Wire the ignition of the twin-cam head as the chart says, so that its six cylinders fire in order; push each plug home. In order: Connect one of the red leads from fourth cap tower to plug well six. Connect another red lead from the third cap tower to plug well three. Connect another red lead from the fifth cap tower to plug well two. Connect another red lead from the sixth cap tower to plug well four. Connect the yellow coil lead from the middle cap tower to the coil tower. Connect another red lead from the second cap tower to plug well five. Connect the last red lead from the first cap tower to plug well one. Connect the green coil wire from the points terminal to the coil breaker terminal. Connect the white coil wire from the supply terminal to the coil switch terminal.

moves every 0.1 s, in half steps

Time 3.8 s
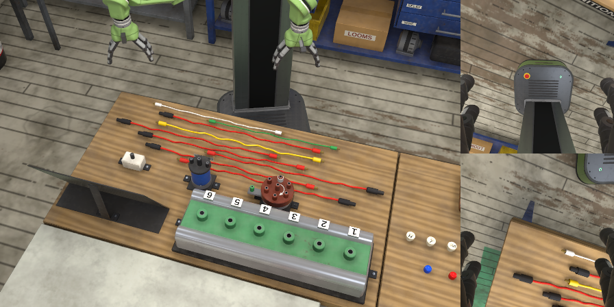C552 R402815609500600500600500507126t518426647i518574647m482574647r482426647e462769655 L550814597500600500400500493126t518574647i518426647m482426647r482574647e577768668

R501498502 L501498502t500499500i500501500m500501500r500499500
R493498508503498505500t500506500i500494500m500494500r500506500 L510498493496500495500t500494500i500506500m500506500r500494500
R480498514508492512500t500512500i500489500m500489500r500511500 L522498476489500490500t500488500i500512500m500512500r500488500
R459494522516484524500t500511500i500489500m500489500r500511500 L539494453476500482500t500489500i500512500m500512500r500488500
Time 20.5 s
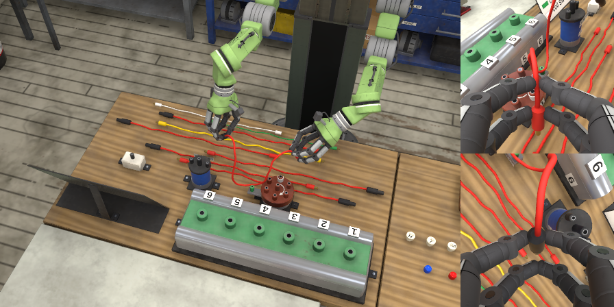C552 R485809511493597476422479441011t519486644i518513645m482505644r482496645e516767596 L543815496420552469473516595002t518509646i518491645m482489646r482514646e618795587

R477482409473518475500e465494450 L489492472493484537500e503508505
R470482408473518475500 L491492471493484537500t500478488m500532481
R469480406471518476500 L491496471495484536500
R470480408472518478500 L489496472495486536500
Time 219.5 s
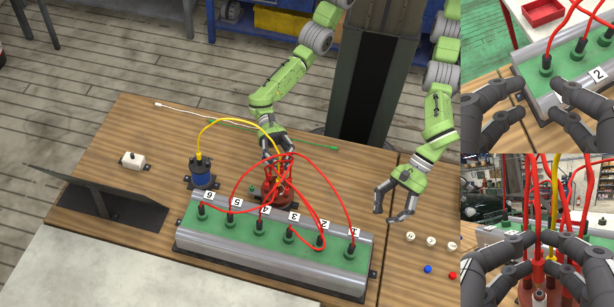C552 R531819489522502403403499478002t519492644i518511646m482512646r482488645e566795606 L598806437449569448432504573025t519520647i518479647m482480647r482520647e653781541

R501512502t499526484r500541472
R501512502
R501510502
R501508502m500458472
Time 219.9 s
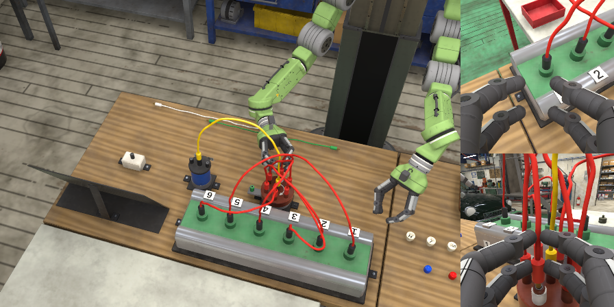C552 R531821489522502403403499478002t519492644i518511646m482512646r482488645e566795605 L598806437449569448432504573025t519520647i518479647m482480647r482520647e653781541

R501508502i500460471
R501508502
R501508502
hold
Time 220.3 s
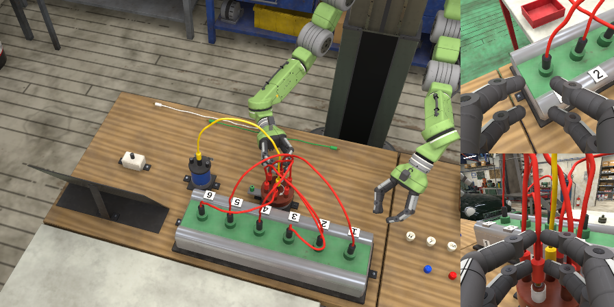C552 R531822489522501402402499478002t519492644i518511646m482512646r482488645e566796605 L598806437449569448432504573025t519520647i518479647m482480647r482520647e653781541

Rm500459472
hold
R503506501t499530480i500455464m500454465r500546465
R502514504t499537470i500448448m500446449r500553449
R503524505t499538468i500447445m500446447r500554447
R503530505
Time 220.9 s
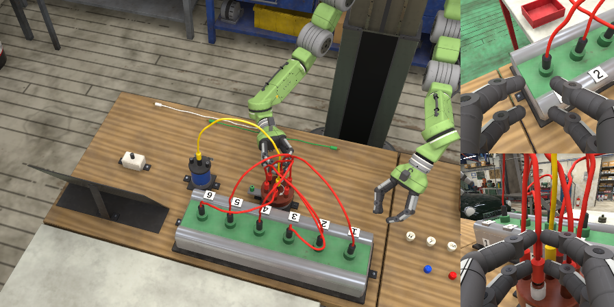C552 R531823490522501402402499478002t519493644i518511646m482512645r482489645e565796604 L598806437449569448432504573025t519520647i518479647m482480647r482520647e653781541

R506536508m500446447
R506542508
R505544511
R505546511
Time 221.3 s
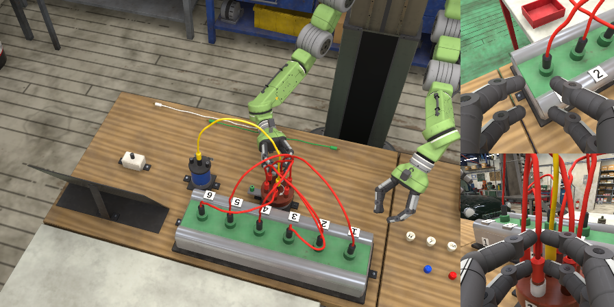C552 R531825490522499402402497478002t519493644i518511646m482512645r482489645e564797603 L598805437449568448432504573025t519520647i518479647m482480647r482520647e653781541

hold
R504536509
R505528506
R504520505
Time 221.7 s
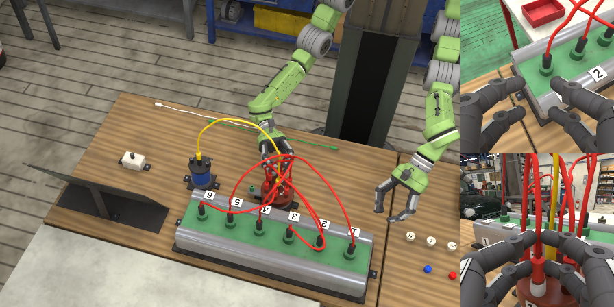C552 R531825490522499402402498478002t519493644i518511646m482512645r482489645e565797604 L598806437449568448432504573025t519520647i518479647m482480647r482520647e653781541

R502514504
R502512504
hold
hold
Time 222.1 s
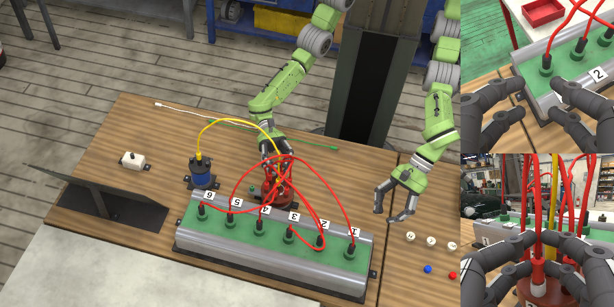C552 R531825490522501402402499478002t519493644i518511646m482512645r482489645e565797604 L598806437449568448432504573025t519520647i518479647m482480647r482520647e653781541

R503510505t499535473i500449452m500448453r500551453
R503506505t499519488i500466477m500465478r500534478
R503504505t499497500i500496496m500494497r500505497
R503502505t499488502i500508500m500507501r500493501
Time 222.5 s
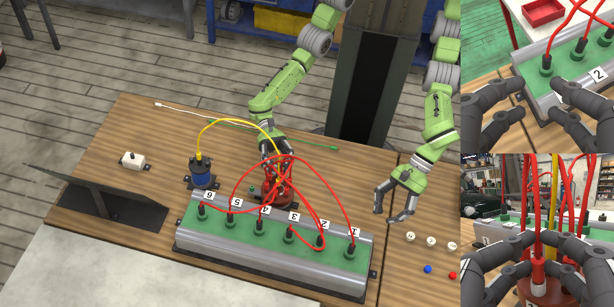C552 R531825490522501402402499478003t519491644i518510645m482514646r482487646e565796605 L598806437449569448432504573025t519520647i518479647m482480647r482520647e653781541

R502500504t499487503i500510501m500507501r500492501
Rt500489503i500511502m500507501r500492501
Rt500497501i500505501r500496501
R502496504t500501500i500501500m500505501r500499500
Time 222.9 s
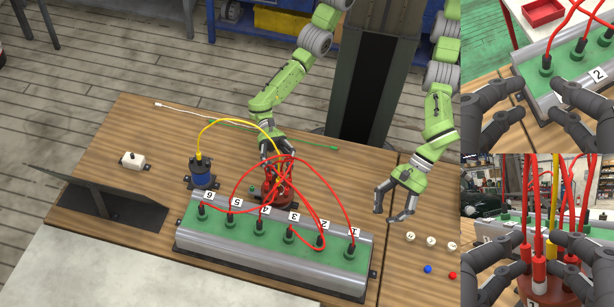C552 R531825490522502403403499478025t518479647i518520646m482518646r482480647e566796605 L598806437449569448432504573025t519520647i518479647m482480647r482520647e653781541

R499496512i500499500r500501500
R496494524
R494490543m500500501
R490486558m500498500
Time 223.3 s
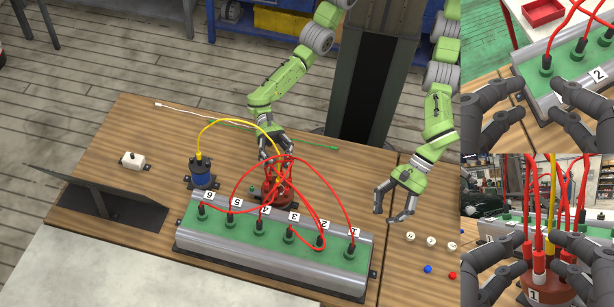C552 R530824495522502403402499478023t518481647i518519646m482522647r482481646e568796608 L597806437449569448432504573025t519520647i518479647m482480647r482520647e653781541

R486480564500496500500
R485476562500492500500m500498499
R487476553498484501500
R489478543498478501500e475490485
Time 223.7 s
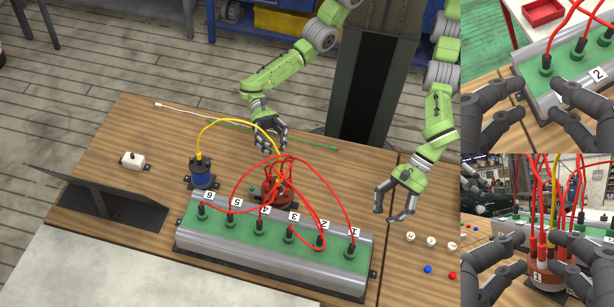C552 R527819509530502405405499470022t518481647i518519646m482519646r482481646e570795610 L598806437449569448432504573025t519520647i518479647m482480647r482520647e653781541

R490482529500480500500e479490488 Le498506496
R494488520500484500500e474492488
R499494512
R500494504500496500500
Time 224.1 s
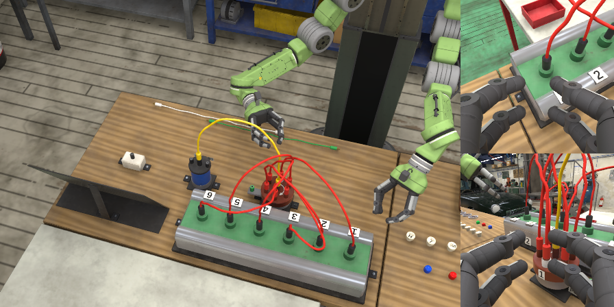C552 R526817512538502408408499462022t518481647i518519646m482519646r482481646e566793608 L597806436449569448432504573025t519520647i518479647m482480647r482520647e653781541

hold
R501498502
Lt500501500
Lt500508502i500492502m500492502r500508502
Lt500525505i500475505m500475505r500525505
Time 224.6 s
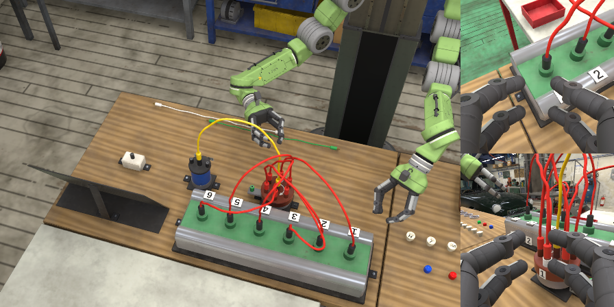C552 R526817513539502408408499461022t518481647i518519646m482519646r482481646e565793608 L598806437449569448432504573028t519522647i518478647m482478647r482522647e653781541

Lt500538503i500458503m500458503r500542503
Lt500541498i500456498m500455498r500544498
Lt500530495i500469495r500531495
hold
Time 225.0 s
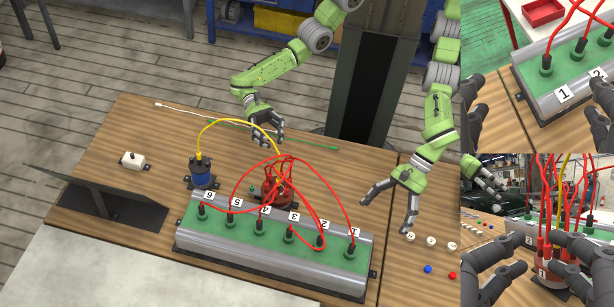C552 R526817513539502408408499461022t518481647i518519646m482519646r482481646e565793608 L598806437449569448432504573120t519568649i518432649m482432649r482568649e653781541

hold
Lm500498499
hold
hold
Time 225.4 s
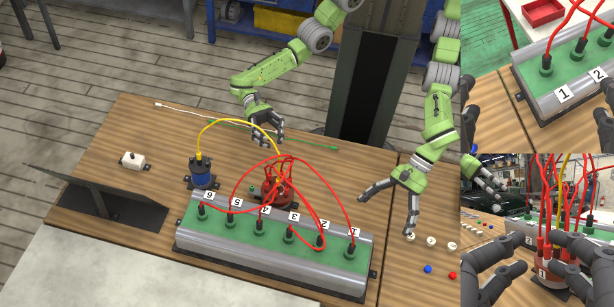C552 R526817513539502408408499461022t518481647i518519646m482519646r482481646e565793608 L597806437449569448432504573126t519574647i518427647m482426647r482573647e653781541

Rt500492503i500508503m500508503r500492503
Rt500475505i500525505m500525505r500474505
Rt500457503i500543503m500543503r500457503
Rt500458498i500546497m500546497r500454497
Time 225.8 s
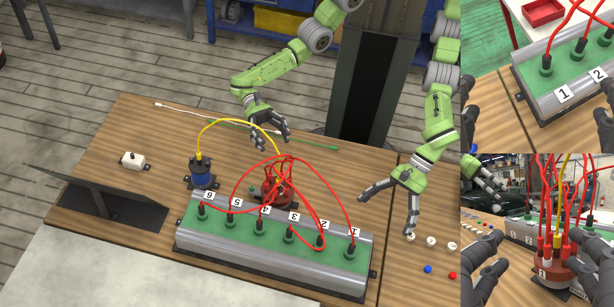C552 R526817513539502408408499461086t518448652i518550652m482550652r482450652e565793608 L598806437449569448432504573126t519574647i518427647m482426647r482573647e653781541

Rt500469495r500468495
hold
Rt500494498i500506498m500506498
hold
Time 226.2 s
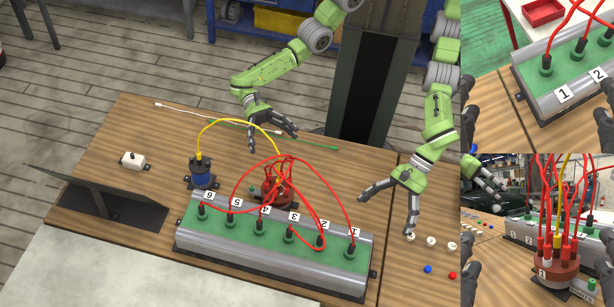C552 R526817513539502408408499461126t518426647i518573647m482573647r482427647e565793608 L597806437449569448432504573126t519574647i518427647m482426647r482573647e653781541

Rt500506500i500498500m500498500r500502500 L502498504t500497500i500502500m500503500r500498500
R496500506502498504500t500513500i500491500m500491500r500508500 L507494514501504497500t500491500i500508500m500508500r500492500
R493502512505496506500i500488500m500488500r500511500 L511490532501510493500t500488500i500511500m500511500r500489500
R484504518510492513500t500509499i500489499m500489499r500510499 L518484556503516488500t500489500i500511500m500511500r500489500
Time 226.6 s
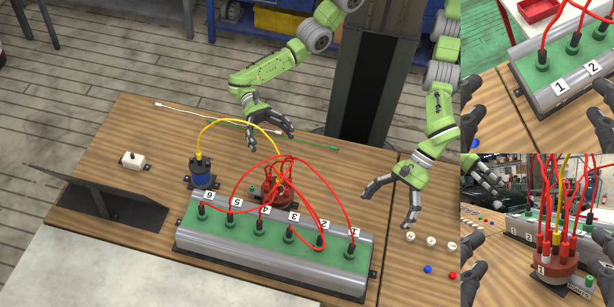C552 R525818514540506409409497459109t518438647i518563647m482563647r482436647e565793608 L599805441449571451436506576111t519563647i518436647m482436647r482564647e653782542

R479506525515490517500t500506499i500489499m500489499r500510499 L523480576505520482500t500492499i500510499m500510499r500490499
R472508533519488522500t500505500i500489500m500489500r500510500 L518488589508524479500t500495499i500510499m500510499r500490499
R467510538523486525500t500505500i500488500m500488500r500512500 L508502596509528476500t500496500i500511500m500511500r500489500
R463510539525484526500t500505500i500487498m500487498r500512500 L493522598509528476500t500495500i500512500m500512500r500488500
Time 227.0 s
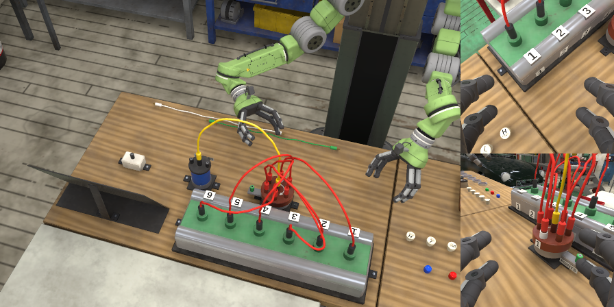C552 R518820521546526415414489450088t518445647i518550646m482549646r482449647e559791606 L602804460453580463452512587091t519556646i518449647m482449647r482551647e655782550

R464512537525484526500t500507500i500488494m500488494r500511497 L482536597509528476500t500493501i500512496m500512496r500488496
R464512537526484527500t500508500i500487488m500487488r500512491 L475546596509530476500t500491501i500512492m500512492r500488492
R467512538524484528500t500508499i500487486m500488486r500513485 L473550597509530476500t500491500i500512486m500512486r500488486
R467510538524484526500t500509495i500489490m500489490r500512487 L471550598508530474500t500492497i500511488m500511488r500489488
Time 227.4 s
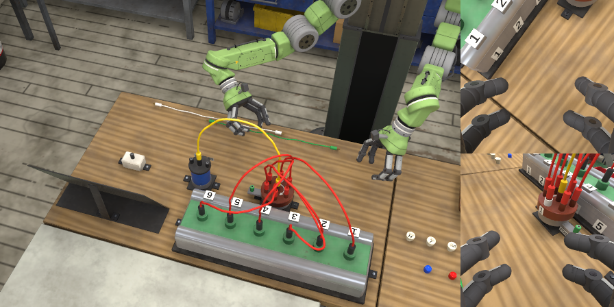C552 R510824530548550428424483438061t518455646i518532633m482532633r482466636e552788604 L596814481462589476473514595064t519546647i518465636m482465636r482534636e654784559

R467510538525484526500t500509492i500490495m500490495r500511492 L469548599508528474500t500492493i500511492m500510492r500490492e492510530
R467510538524484528500t500510489i500491499m500490499r500510498 L467546598509528476500t500491489i500510497m500510497r500490497e490508527
R469512537524484528500t500512488i500495499m500495499r500511499 L464544597509528476500t500488487i500509499m500509499r500491499e488504521
R469512537524486526500t500510492i500495500m500495500r500505500 L461540596509528476500t500489490m500506499r500494499e484500517
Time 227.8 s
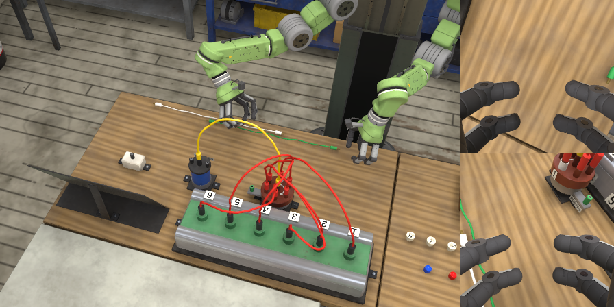C552 R502827538543570444435481426038t518469633i518523631m482523631r482478631e548785602 L589824502476596487496512599039t519532634i518477631m482477631r482523631e653785566

R469512537525486526500t500508496i500495500m500495500r500505500 L459540597509528476500t500492495i500506500m500506500r500494500e479500512
R469510537526484527500t500507499m500496500r500503500 L457538596509528478500t500494499i500504500m500504500r500496500
R469510537524484528500t500506500 L456538594509528478500t500495500r500497500
R469512537524484528500t500505500 L460540588508526479500t500494500
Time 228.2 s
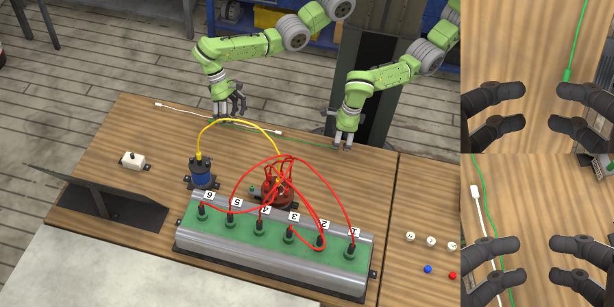C552 R495831546533587462448483416025t518478631i518519631m482519631r482481631e545784600 L579833523492600496518505598027t519524631i518481631m482481631r482519631e648785568

R469514537525484526500t500504500 L466544578507522481500t500496499i500503499m500503499r500497499
R469512537524484526500t500501499i500497499m500496499r500503499 L476548558506516488500t500492496i500511494m500511494r500489494
R469512537524484528500t500504497i500491496m500491496r500509496 L487548537504508494500t500497500i500499500m500500499r500501500
R471514538524486528500t500501500i500501500m500501500r500499500 L496540520502504499500i500497501m500497501r500503501
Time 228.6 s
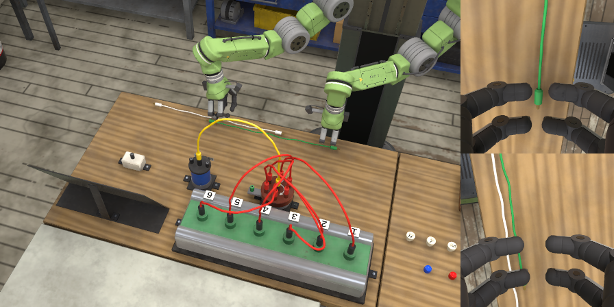C552 R487834555518597482461490408016t518482629i518514629m482514629r482486629e545785599 L574843534501600500528500596016t519518629i518486629m482486628r482514629e643786570

R472514535524486526500i500503501m500503501r500497501 L499526507
R475520532522486523500 L503514501
R480528527518488520500
R485536520511492515500
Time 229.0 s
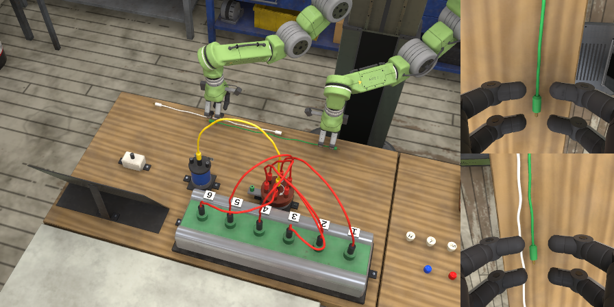C552 R481840562503600497471498404021t518481631i518518630m482518630r482482631e546790598 L574846534500600500528500596021t519518631i518482630m482482630r482518630e643787570

R491534513507496510500
R496528506
R502522504
R504512500501500502500
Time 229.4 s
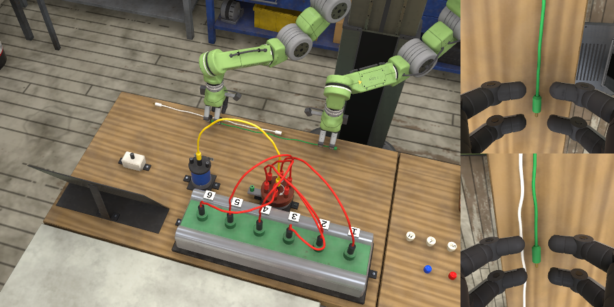C552 R480846563500600500472500404021t518481631i518518630m482518630r482482631e547793599 L574846534500600500528500596021t519518631i518482630m482482630r482518630e643787570

R504502500
hold
hold
hold
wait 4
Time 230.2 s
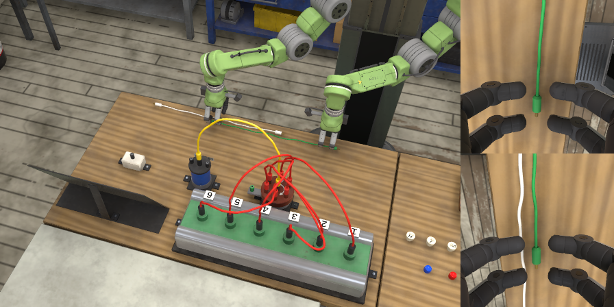C552 R480846563500600500472500404021t518481631i518518630m482518630r482482631e548793599 L574846534500600500528500596021t519518631i518482630m482482630r482518630e643787570

R502508499 L503510501
R502518499500502500500 L503520501
R503528496 L503528501499500498500
R503532496500502500500 L503530501
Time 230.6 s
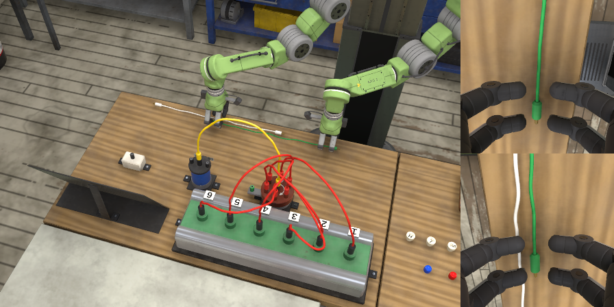C552 R480851562500600500471500404021t518481631i518518630m482518630r482482631e548794599 L575851534501600500528500596021t519518631i518482630m482482630r482518630e643788570

R503534496500502500500 L503534501
R504532498500502500500 L503532501
R504522498 L503522501
R503510501 L503512501
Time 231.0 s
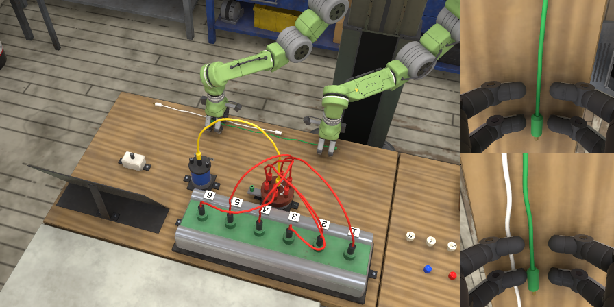C552 R480857562501600501470501405021t518481631i518518630m482518630r482481630e547795598 L575857534501600500529500596021t519518631i518482630m482482630r482518630e643790570

R503506507 L501506502
R505506511
hold
hold
Rt500503501i500498500m500498500r500501501 Lt500497500i500502500m500502500r500498500
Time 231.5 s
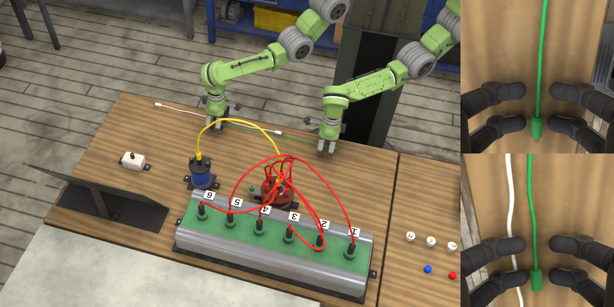C552 R480857562500600500470500405020t518482630i518518630m482518630r482483630e548795599 L575857534500600500528500596020t519518630i518482630m482482630r482518630e643790570

R504504505t500505501i500495500m500495500r500504501 Lt500495500i500504500m500505500r500495500
hold
Rt500504500i500496500m500496500r500504501 Lt500496501i500504501m500504501r500496501
Ri500496500m500496500r500504500 Li500504501m500504501r500496501
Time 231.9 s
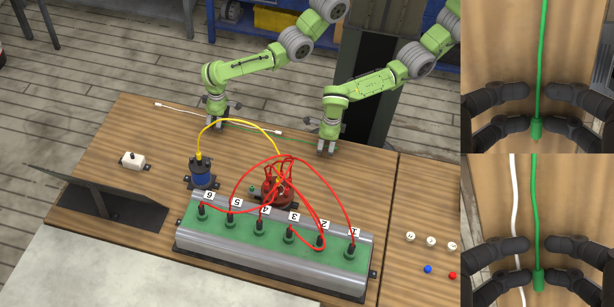C552 R480857563500600501470501405011t518487630i518514630m482514630r482486630e548795599 L574857534500600500529500596011t519513630i518486630m482486630r482514630e642790570

Rt500503500i500496500m500496500r500504500 Lt500498500i500504500m500505500r500495500
Rt500503500i500496500m500501500r500500501 Lt500497500i500505500m500501500r500499500
Rt500504500i500495500m500501500 Lt500496500i500505500
Lt500496500i500505500
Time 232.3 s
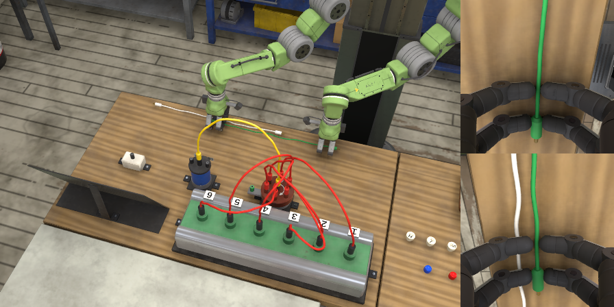C552 R480857563500600501470501405005t518489630i518510630m482513630r482487630e548795599 L574857534500600500528500596004t519510631i518490631m482487631r482513631e642790570

Rt500504500i500495500 Lt500496500i500505500
Rt500504500i500495500 Lt500496500i500505500
Rt500499500i500495500 Lt500496500i500506500
Ri500494500 Lt500495496i500509494m500509495r500491495
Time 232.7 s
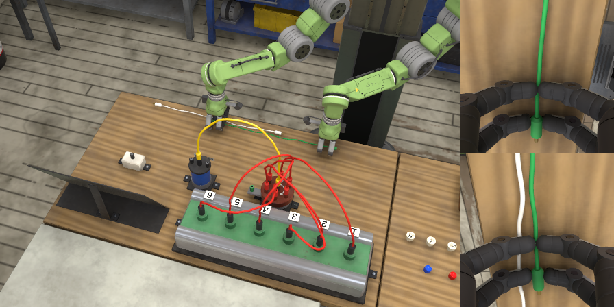C552 R480857563500600501470501405000t518491631i518507631m482514630r482486631e548795599 L574856534500600500528500596000t519508632i518492632m482487631r482513631e642790570

Rt500505497i500492495m500493497r500508496 Lt500484488i500524481m500525483r500475483
Rt500517489i500478482m500477485r500523484 Lt500476477i500534464m500535468r500466468
Rt500525479i500469467m500467471r500534470 Lt500475476i500536461m500536464r500464464
Rt500527476i500466462m500466467r500535466 L504500503t499476478i500535463m500536465r500465466
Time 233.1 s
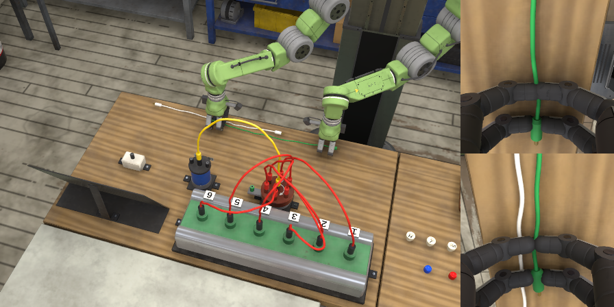C552 R480857563500600501470501405000t518491630i518505630m482510629r482489629e548795599 L574857534500600500528500596000t519504628i518496629m482490629r482510628e643790570

R503498501r500534468 L503492501t498477480i500534465m500535467r500465468
R504488500t501524480i500467466m500467469r500534469 L500486500
R506472499i500467468 L498470501
R506454499i500467467 L497454504t501476479
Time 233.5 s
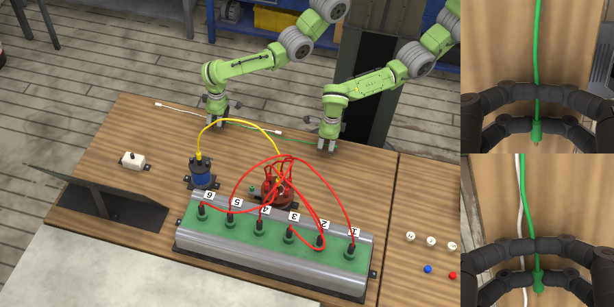C552 R481855563500600500470500405000t518494629i518504628m482510628r482490628e549795599 L574854534501600500528500596000t517505629i518495629m482490629r482510628e642789570

R509434500 L495436504
R511420499t500524478i500466464m500466469e496486497 L494424505i500534463
R511414499m500466468r500535468e496492495 L493414503t500476477e486474493
R510414498 L493416503i500535462
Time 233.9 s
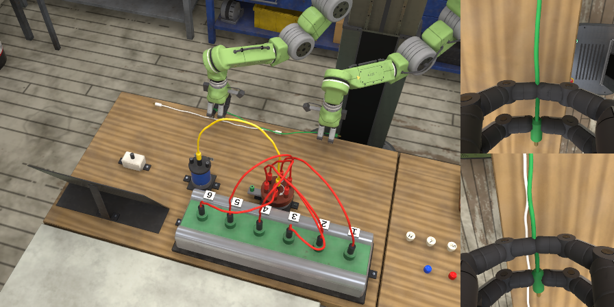C552 R482839562500600500470500405000t517494629i518504629m482511628r482490628e549792599 L573838535500600499528500596000t518505630i518495630m482490629r482510628e641784569

R507432497i500466464 L495432503
R506452499m500465468e496466497 L496454502e492486497
R504474500t502525478 L499476503
hold
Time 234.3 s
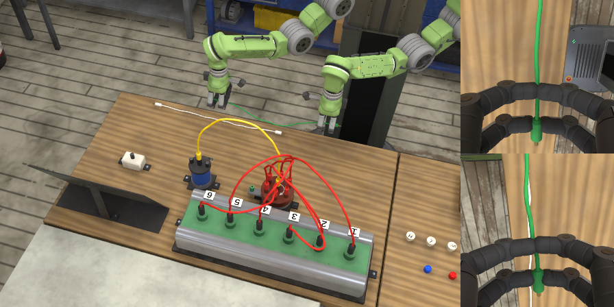C552 R483828562500600500470500405000t517494629i518504629m482511628r482490628e548787598 L571828535500600500528500596000t518505629i518495630m482490629r482510628e639780569

L503500501
Rt499525478
hold
hold
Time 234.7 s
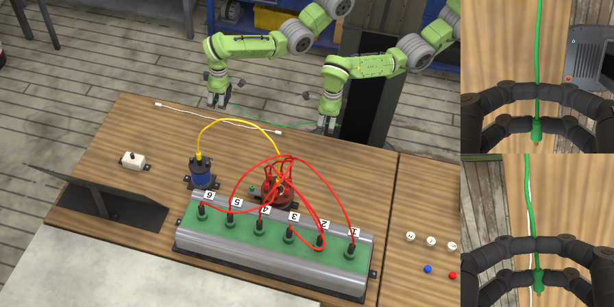C552 R483828562500600500470500405000t518494629i518504629m482511629r482490628e548787598 L571828535501600500528500596000t518505629i518495630m482490629r482510628e639780569

hold
Rt501525478
Rt501525477
Ri500465462
Rm500465467
Rt501525476i500464461
Ri500464460
hold
Rr500536467
Ri500464461
hold
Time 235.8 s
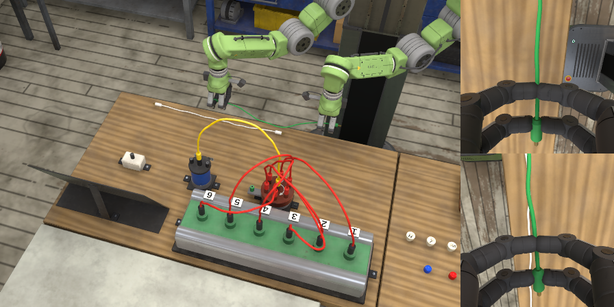C552 R483828562500600500470500405000t519494630i518505630m482511629r482490629e548787598 L571828535501600500528500596000t518505629i518495630m482490629r482510628e639780569

Rm500464466
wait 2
B500495500
B500486500
B500475500
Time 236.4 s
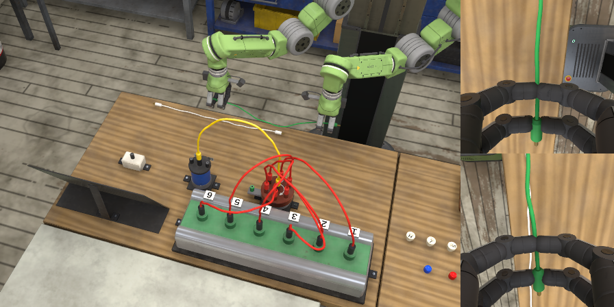C552 R482828562500600500470500405000t519494630i518505630m482511629r482490629e546787599 L570828535500600500528500596000t518505629i518495630m482490629r482510628e636780569

B500465500
Rt499525476 B500457500
B501451501
B501447501
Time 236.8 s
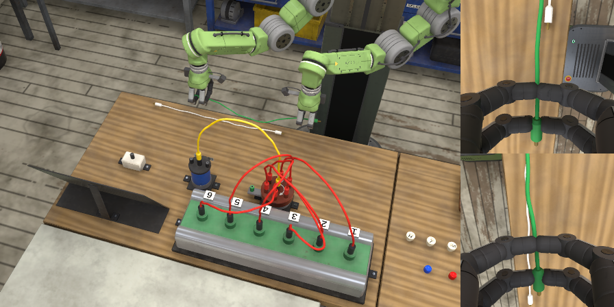C552 R467828567500600500470500405000t518494630i518504630m482511629r482490629e529787604 L555828540500600500528500596000t518505629i518495630m482490629r482510628e620780574

Rt501525477 B500445500
B500446500
B500448501
B501452501
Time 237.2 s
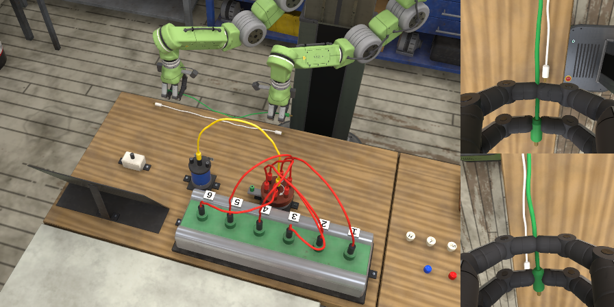C552 R442828574501600500470500405000t519494630i518504630m482511629r482490629e507787611 L530828547501600500528500596000t518505629i518495630m482490629r482510628e598780581

B500458500
B500466500
B500475500
B500485500
